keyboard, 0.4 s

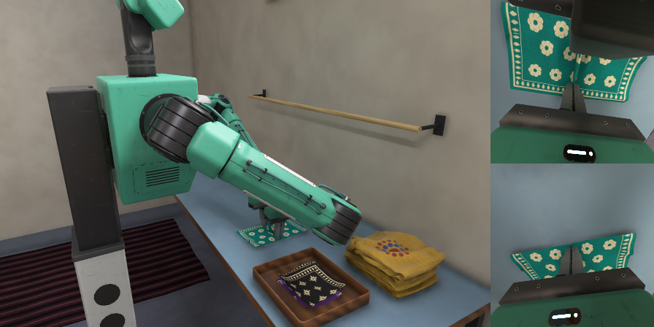R 107 623 1054, -5 99 10, -89 0 -46, 2. L 61 623 1143, 5 99 -11, -89 -1 -46, 2. Base. Camera 637, -1 31 95, 100 3 0

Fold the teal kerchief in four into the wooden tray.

R> d1 r20 x2 L> r20 x2
